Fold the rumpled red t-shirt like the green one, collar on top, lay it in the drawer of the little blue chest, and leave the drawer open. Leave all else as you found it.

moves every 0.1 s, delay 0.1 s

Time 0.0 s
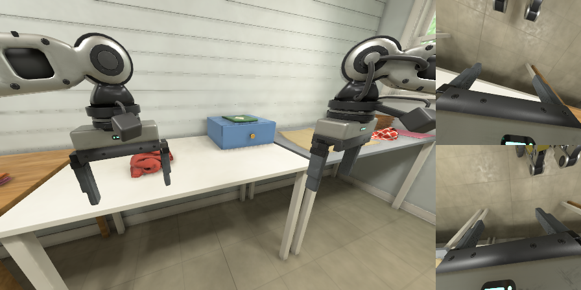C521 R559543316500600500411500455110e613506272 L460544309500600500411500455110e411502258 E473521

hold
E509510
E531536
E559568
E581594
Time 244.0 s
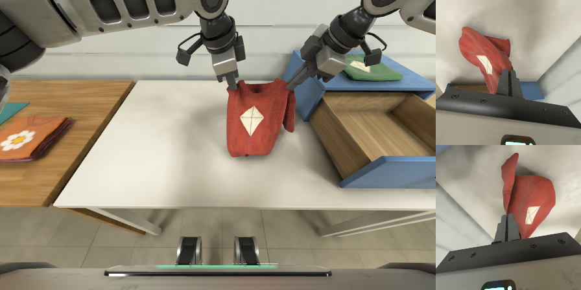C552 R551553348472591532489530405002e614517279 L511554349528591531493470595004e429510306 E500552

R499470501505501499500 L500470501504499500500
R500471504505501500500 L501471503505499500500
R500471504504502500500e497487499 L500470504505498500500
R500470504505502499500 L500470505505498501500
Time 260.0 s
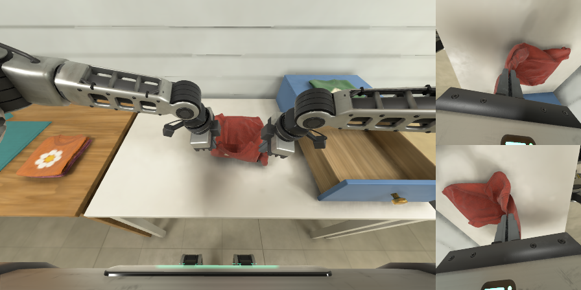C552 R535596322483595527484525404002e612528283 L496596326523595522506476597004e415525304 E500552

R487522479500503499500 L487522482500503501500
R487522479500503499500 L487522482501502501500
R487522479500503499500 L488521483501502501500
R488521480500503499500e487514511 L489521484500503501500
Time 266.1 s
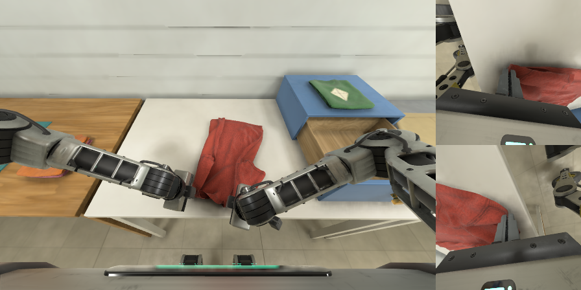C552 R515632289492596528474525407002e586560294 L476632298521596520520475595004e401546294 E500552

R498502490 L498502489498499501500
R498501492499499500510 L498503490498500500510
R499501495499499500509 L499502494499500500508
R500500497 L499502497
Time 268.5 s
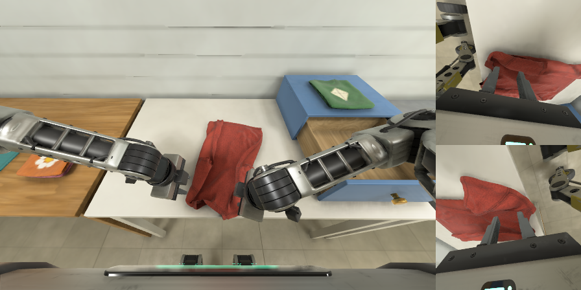C552 R519612291490596527470523407038e593549295 L473612301521596519513478597039e395533291 E500552

R513487519502510503500 L497487520500490496500e496490496
R514487520502511503500 L498486521500488496500
R515487522502512503500 L498486522500487497500
R515486523502513504500 L497487523500487496500
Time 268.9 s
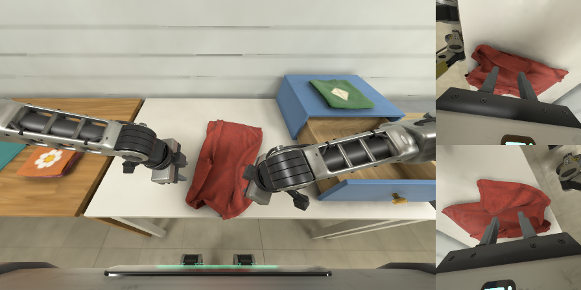C552 R525606299490595530455523414041e600544292 L472605310522595523495478597042e393529290 E500552

R515487524502514504500 L497487524501486496500
R516487524502514504500e514489489 L498487525501485495500
R517487525502515504500e512488490 L497488526500484495500
R517487526502516504500 L497488526500484495500
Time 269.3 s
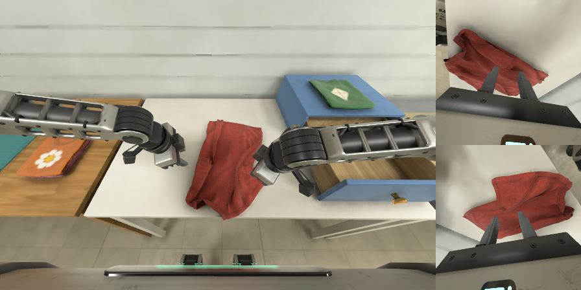C552 R532600310491593535436522426041e607540286 L471600321523593528473478594042e392528289 E500552

R517488525502516504500 L497487526501484495500
R517488526503516505500 L497488526501483495500
R517489526503516505500 L497488526500483495500
R517489526503516505500 L497489526500483495500
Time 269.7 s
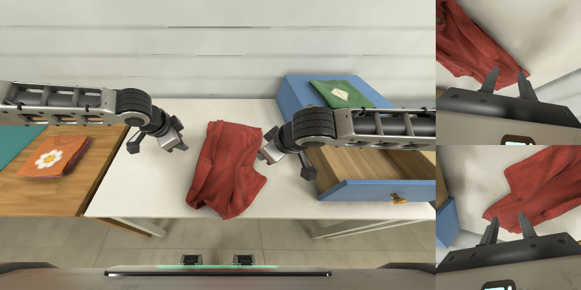C552 R539595321494591540419519445041e612537282 L470595332522591534449481584042e392527289 E500552

R517489525502516504500 L497489526501483495500
R517489524502516504500 L498490525501483495500
R517489525503516505500 L498490524500484495500e507496506
R517490524503515505500 L497490524500484495500
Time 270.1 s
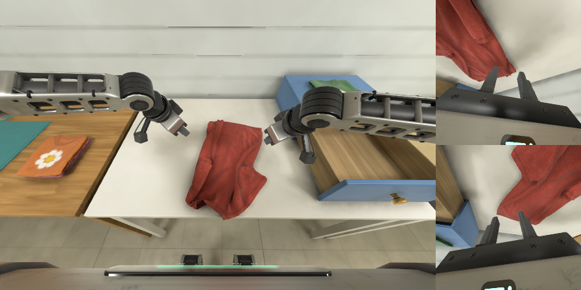C552 R547590332498590544407515467041e614535280 L469590343520590540428486568042e394527291 E500552

R516491523502515504500 L497490524501484495500
R515491522502515504503 L497491522501485495503
R515491521502514504500 L497492521500485495500
R514492520502513503500 L498492520500486496500
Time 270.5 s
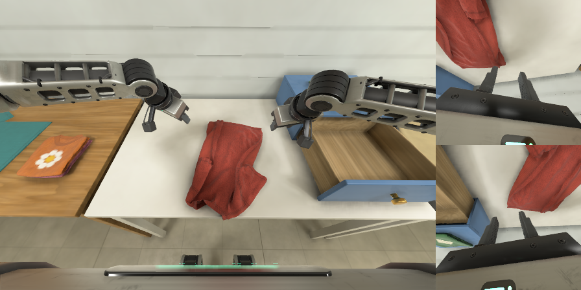C552 R554586342503588547401509489044e614534279 L468586353516588545413491549045e397526293 E500552

R513492519502512503500 L498492519500487496500
R512493517502511503500 L497493518501488496500
R511493515502510503500e498495503 L497494516501490497500
R510494514502509503500 L498494514500491497500e506496504
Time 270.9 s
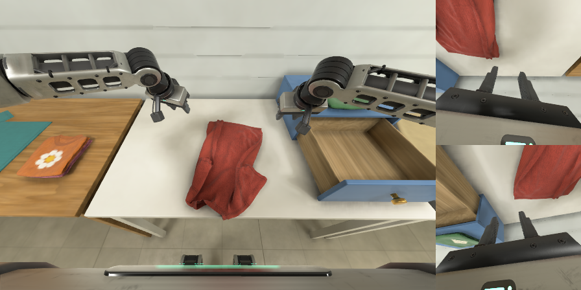C552 R560583350507587548400504507044e614534280 L467583361513587548405497531045e400526295 E500552

R508494512501508503500 L499493512500492497500
R507495510501507502500 L499494510500493498500
R504497506 L499497506500496499500
hold
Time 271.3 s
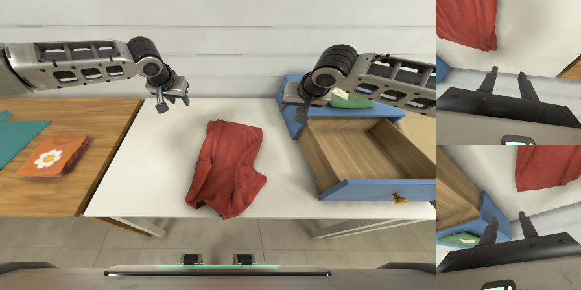C552 R563580355509587549402500519044e613532281 L466580366510587549402501520045e402524297 E500552

hold
R500500500
R500501499 L500501499
R498505494499502501500 L502505496499500500500
R495509489497504501500 L503509491497500501500
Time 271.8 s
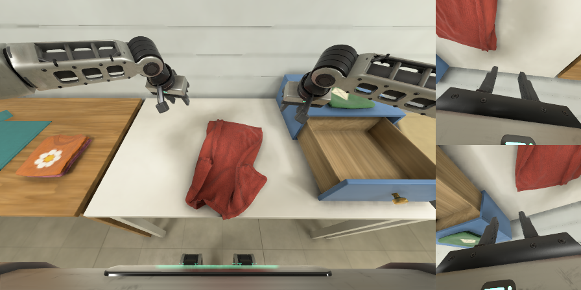C552 R563580354509587549402500519044e613532281 L466580366510587549402501520045e402524297 E500552

R493514484496505501500 L505513487496500501500
R492517480495506502500 L506515485496500501500
R491519477494507503500 L506518483495500501500
R489521474493507503500 L507520480494500501500
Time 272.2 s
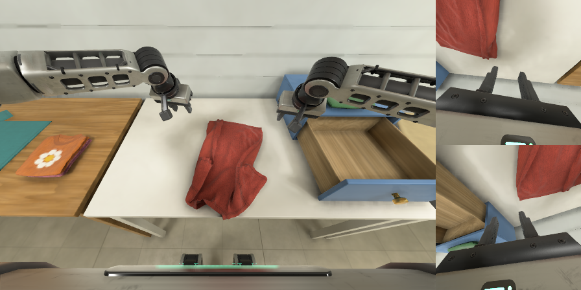C552 R560586347511590542404499527044e613534281 L468586360509590544402500520045e403526298 E500552

R488523472493507503500 L508521479493500501500
R487524471493508503500e497507502 L509522478493500501500
R487524470493509503500 L509523477493500502500
R487524470493509503500 L508523477493500502500
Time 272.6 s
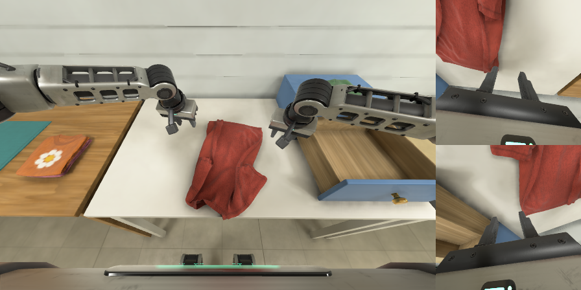C552 R555597335511594532408498538044e612538282 L472596351507594534402501520045e405529299 E500552

R487525470493508503500 L508523477492500501500
R487524471493508504500 L509521478493500501500e508507504
R488522472493508504500 L508521479494500501500e508505504
R489521474493508503500 L508520480494500501500e507508503
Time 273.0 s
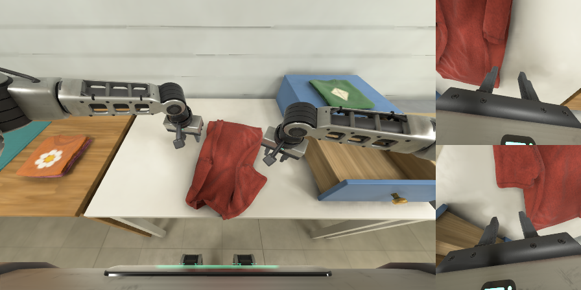C552 R549607322509597520414498550044e610544283 L475605341505597524402500519045e408533300 E500552

R489519476494507502500 L507518482494500501500
R490517479495506502500 L506516484494500501500
R492514482495505502500 L505513486496500501500
R494512486496504502500 L504510489497500501500
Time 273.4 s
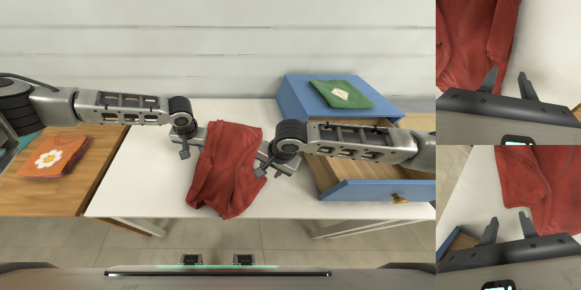C552 R544615312508599511419500559044e608549283 L478613334504599516402500519045e411537302 E500552

R497507492 L502506494498500500500
R499502498
hold
hold
R501504501500501500500 L500504500
